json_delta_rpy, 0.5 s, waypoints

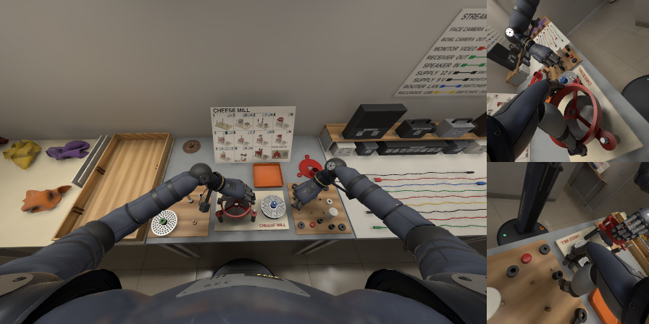R 404 -258 913, 1 0 -100, -50 86 0, 28, tips 15 25 124, 24 68 125, 6 68 125, -10 40 66, -22 39 60. L 389 27 973, -1 -2 -100, -1 100 -2, 96, tips 16 24 117, 21 -115 119, 4 -112 123, -12 -108 122, -28 -104 102. Base. Head 0 54. Camera 123 0 1625, 58 0 -81, 0 -100 0

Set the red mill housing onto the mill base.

{"right": {"position": {"x": -0.1, "y": 0.0, "z": 0.0}, "thumb": {"thumb_x": 0.2, "thumb_y": 0.2, "thumb_z": 0.2}, "index": {"index_x": 0.0, "index_y": -0.8, "index_z": 0.0}, "middle": {"middle_x": 0.0, "middle_y": -0.7, "middle_z": -0.2}, "ring": {"ring_x": 0.0, "ring_y": -0.1, "ring_z": -0.2}, "little": {"little_x": 0.2, "little_y": 0.0, "little_z": 0.1}}, "left": {"position": {"x": 0.3, "y": 0.8, "z": -15.8}, "rotation": {"roll": 0.0, "pitch": -0.2, "yaw": 0.0}, "thumb": {"thumb_x": -4.3, "thumb_y": -9.6, "thumb_z": 2.8}, "index": {"index_x": -0.3, "index_y": 15.8, "index_z": 5.5}, "middle": {"middle_x": 0.2, "middle_y": 13.3, "middle_z": 2.3}, "ring": {"ring_x": 0.8, "ring_y": 4.7, "ring_z": 1.1}, "little": {"little_x": -0.1, "little_y": -0.3, "little_z": -0.2}}, "base": {"forward": -0.1, "left": 0.0, "turn_left": 0.0}}
